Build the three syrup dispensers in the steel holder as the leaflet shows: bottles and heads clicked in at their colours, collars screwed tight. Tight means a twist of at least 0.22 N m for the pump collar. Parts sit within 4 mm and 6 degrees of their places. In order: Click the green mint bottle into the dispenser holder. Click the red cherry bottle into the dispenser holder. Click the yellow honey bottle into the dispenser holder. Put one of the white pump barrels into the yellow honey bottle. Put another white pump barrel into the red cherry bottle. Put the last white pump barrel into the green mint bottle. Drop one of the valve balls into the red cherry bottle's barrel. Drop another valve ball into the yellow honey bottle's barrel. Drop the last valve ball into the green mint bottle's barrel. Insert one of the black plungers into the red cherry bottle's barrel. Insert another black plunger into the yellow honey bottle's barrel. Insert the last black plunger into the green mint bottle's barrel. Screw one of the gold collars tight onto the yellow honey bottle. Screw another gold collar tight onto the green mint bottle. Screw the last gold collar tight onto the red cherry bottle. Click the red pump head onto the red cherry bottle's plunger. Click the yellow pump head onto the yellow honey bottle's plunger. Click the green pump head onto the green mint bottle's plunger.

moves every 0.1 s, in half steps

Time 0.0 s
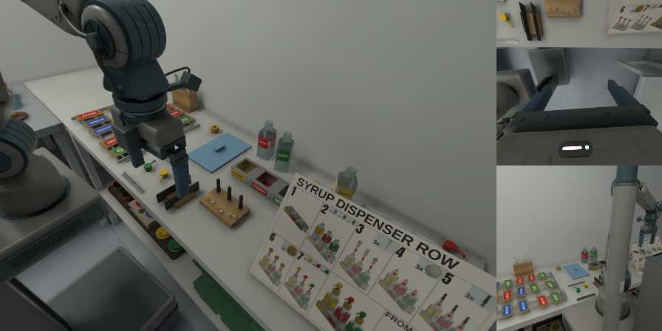C540 R463578329501600500580499440110e386498364

hold
R500494500
R500480500e500482500
R500464500e500464500
R500452500e498454499
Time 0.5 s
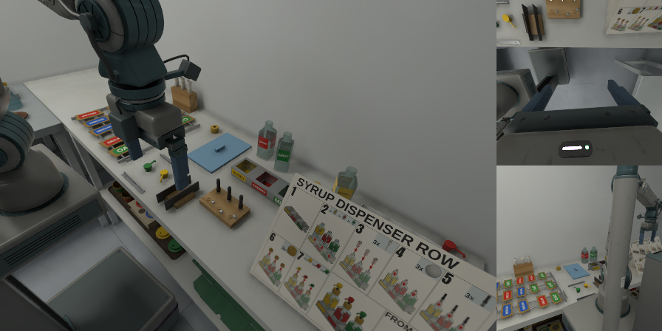C540 R463573329501600500580499440110e385494364

R500448500e498456499
R500454500e500458500
R500462500e502460501
R500474500e503460502
hold
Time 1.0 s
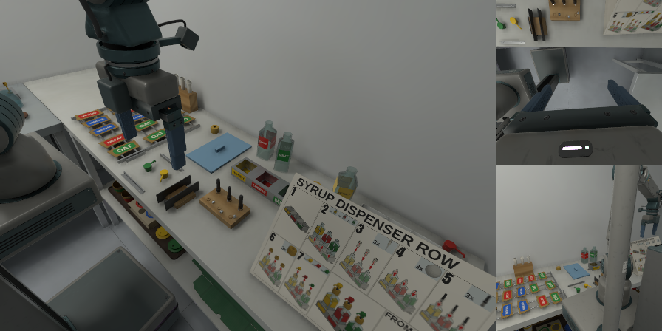C540 R463562329501600500580499440110e386483364

hold
hold
hold
hold
B502500499
B511500496
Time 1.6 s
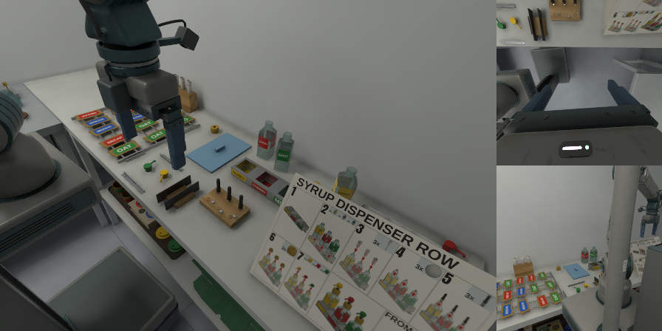C540 R463563329501600500580499440110e386482365

B525500490
B540499484
B552499479
B557499478
B557499479
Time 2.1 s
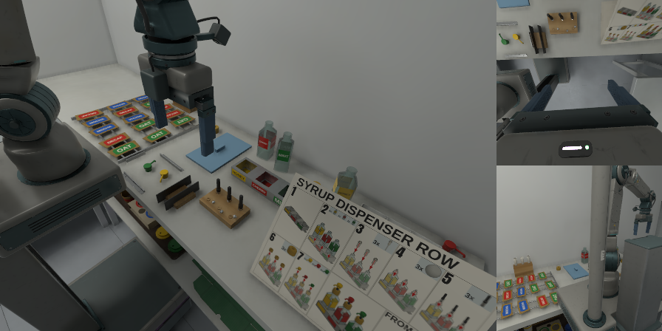C540 R475563340501600500576499436110e400482380

B551499481
B541499485
B526500490
B511500496
hold
